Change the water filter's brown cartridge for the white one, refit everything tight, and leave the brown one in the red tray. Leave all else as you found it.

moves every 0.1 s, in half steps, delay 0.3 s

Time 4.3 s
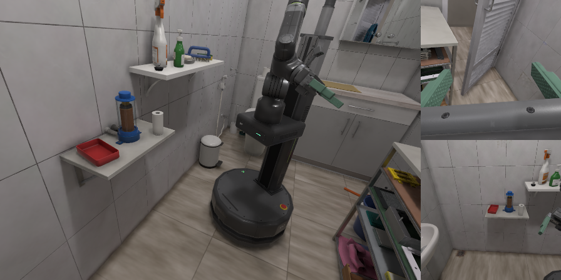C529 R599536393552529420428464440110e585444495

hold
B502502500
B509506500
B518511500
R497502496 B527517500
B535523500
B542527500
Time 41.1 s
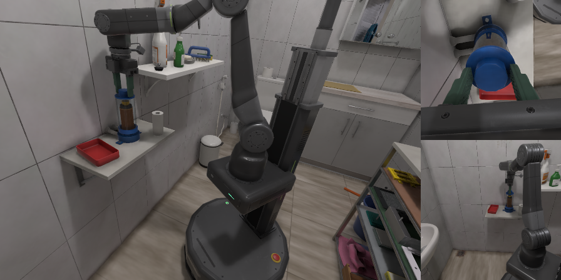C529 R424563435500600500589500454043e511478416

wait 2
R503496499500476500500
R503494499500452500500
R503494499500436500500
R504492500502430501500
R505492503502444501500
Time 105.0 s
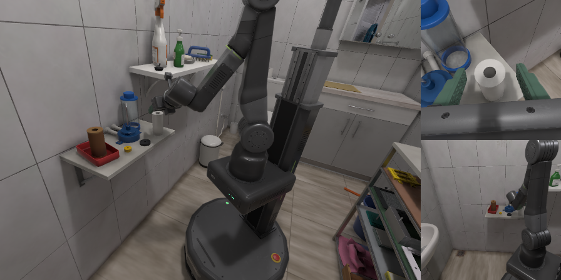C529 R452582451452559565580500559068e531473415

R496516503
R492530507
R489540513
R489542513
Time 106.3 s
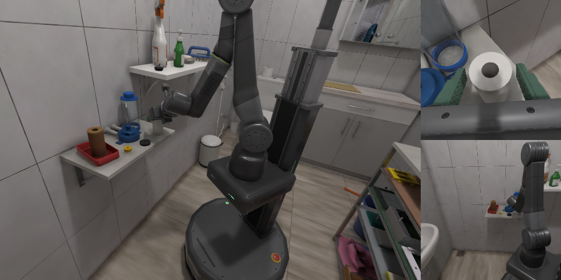C529 R449593454452559565580500559068e515477419

hold
hold
hold
hold
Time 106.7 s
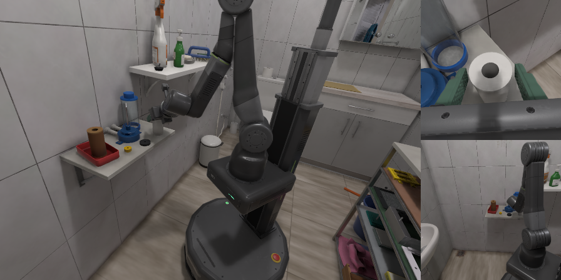C529 R449593454452559565580500559053e515477419

R503500499500500500495
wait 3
R499490497
R494480495500498500500
R480462486502492501500
R465444476502486501500
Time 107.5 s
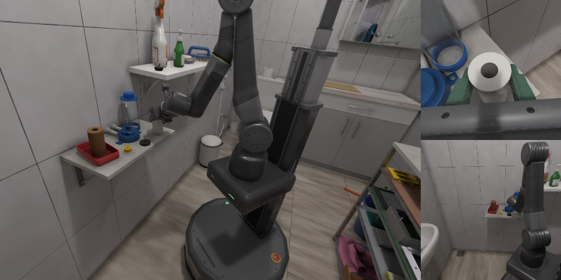C529 R449593454452559565580500559046e515477419

R453424468500484500500
R450408466500484500500
R456396472499488502500
R467390477499492502500
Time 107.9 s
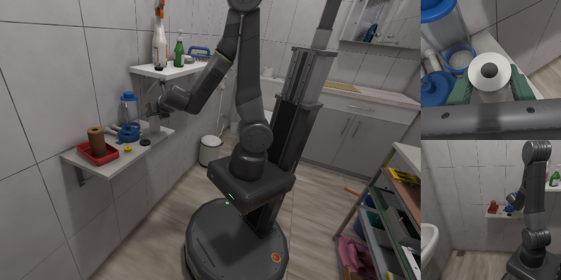C529 R444586452449559563577500564046e522475417

R472394480
R475406483
R479432488
R487458491
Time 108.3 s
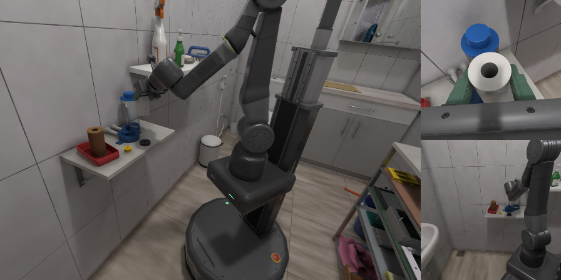C529 R435565446443559557571501570046e537472414

R494480495
hold
hold
hold
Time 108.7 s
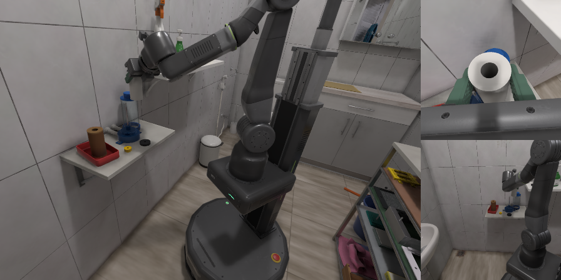C529 R431550443443559557571500571046e543471414

hold
hold
R502500501
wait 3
R493498496
R485498490
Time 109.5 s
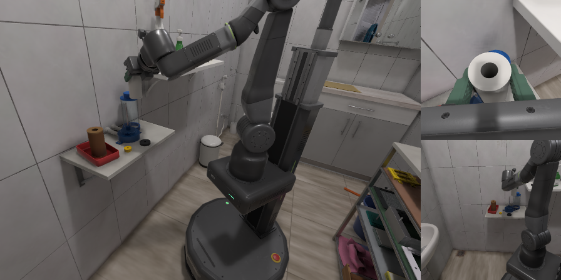C529 R430549443443559557571500571046e543471414

R471502481
R464504478
R468510480
R477516484
R488532492
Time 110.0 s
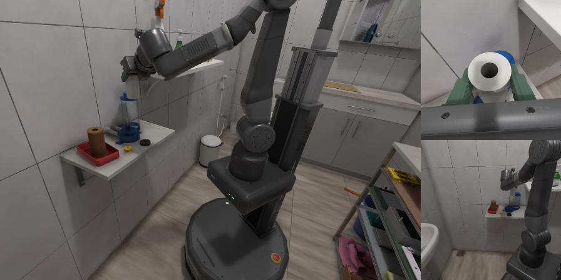C529 R427549441443559557571501570046e540471413

R497548496
R502566501
R502580501
R502582501
